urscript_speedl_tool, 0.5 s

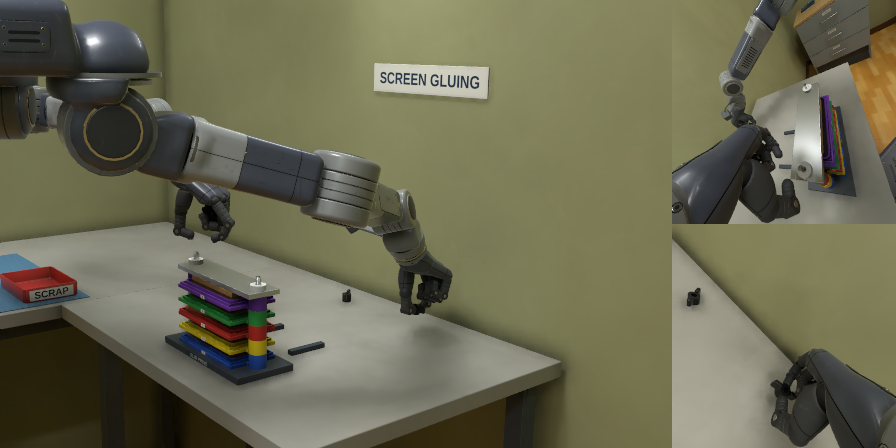R 155 465 1436, 0 100 0, 63 0 78, 5, tips 18 33 106, 18 60 108, 6 44 64, -10 42 57, -22 41 52. L -223 328 1393, 0 100 0, -94 0 35, 20, tips 17 -23 106, 17 -71 108, 6 -44 74, -10 -41 66, -22 -39 59. Base. Camera 500, 0 20 98, 100 -2 0

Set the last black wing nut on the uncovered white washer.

speedl(in_tool([0.029, -0.174, -0.105, -0.01, -0.01, -0.46]), a=5) # right
rq_move(255) # right
set_thumb([0.000, 0.010, -0.003]) # right
set_index([0.000, -0.006, -0.004]) # right
set_middle([0.000, 0.002, -0.002]) # right
set_ring([0.000, 0.000, 0.000]) # right
set_little([-0.001, 0.002, -0.001]) # right
speedl(in_tool([-0.181, -0.079, 0.051, 0.01, 0.00, -0.31]), a=5) # left
rq_move(216) # left
set_thumb([-0.001, -0.003, -0.001]) # left
set_index([0.000, 0.006, -0.003]) # left
set_middle([0.000, 0.001, -0.003]) # left
set_ring([0.000, 0.000, 0.000]) # left
set_little([0.002, -0.001, -0.002]) # left
set_base([0.000, 0.000, 0.000])
